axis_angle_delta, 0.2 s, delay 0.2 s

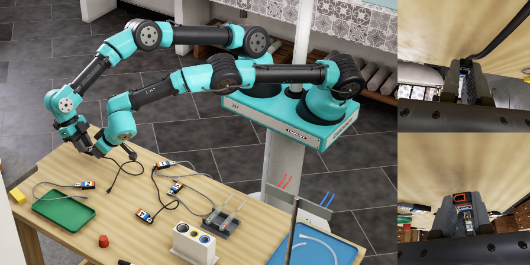R 734 -410 55, -10 47 -88, -98 -21 0, 24. L 723 -347 56, 13 -59 -80, 98 21 1, 15. Camera 1722 921 1362, -61 -50 -61, -63 77 0

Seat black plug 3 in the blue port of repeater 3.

right position: -0.1 1.1 -0.3; rotation: 0.96 0.28 0.05 1.6; gripper: 0.0
left position: 0.0 0.8 -0.2; rotation: 0.78 0.40 0.48 1.7; gripper: 0.0
